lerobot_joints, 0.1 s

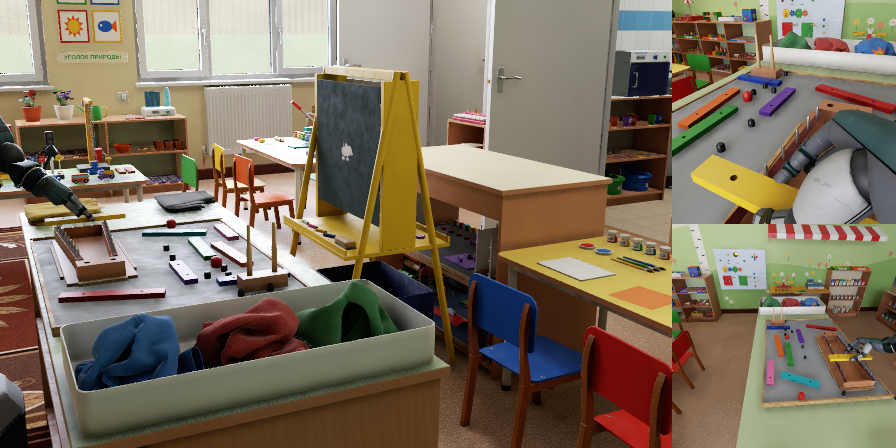R joints -49 20 125 -20 57, 414 473 101, -9 67 -74, 99 13 0, 14, tips 16 27 124, 16 66 125, 7 45 63. Torso joints 471. Base. Camera 2297 275 534, -88 41 -25, 43 91 0
{"j1.pos": -49.4, "j2.pos": 20.4, "j3.pos": 124.8, "j4.pos": -20.1, "j5.pos": 56.8, "grip.pos": 15, "thumb_x.pos": 15.7, "thumb_y.pos": 26.5, "thumb_z.pos": 123.9, "index_x.pos": 15.5, "index_y.pos": 66.3, "index_z.pos": 125.2, "middle_x.pos": 6.5, "middle_y.pos": 44.7, "middle_z.pos": 62.6, "t1.pos": 470.8, "forward.pos": 0.0, "left.pos": 0.0, "turn_left.pos": 0.0}

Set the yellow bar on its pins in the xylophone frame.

{"j1.pos": -49.0, "j2.pos": 20.3, "j3.pos": 124.9, "j4.pos": -20.0, "j5.pos": 56.6, "grip.pos": 0, "thumb_x.pos": 17.5, "thumb_y.pos": 44.7, "thumb_z.pos": 118.9, "index_x.pos": 18.0, "index_y.pos": 48.4, "index_z.pos": 119.8, "middle_x.pos": 6.5, "middle_y.pos": 44.7, "middle_z.pos": 62.5, "t1.pos": 470.9, "forward.pos": 0.1, "left.pos": 0.0, "turn_left.pos": 0.0}
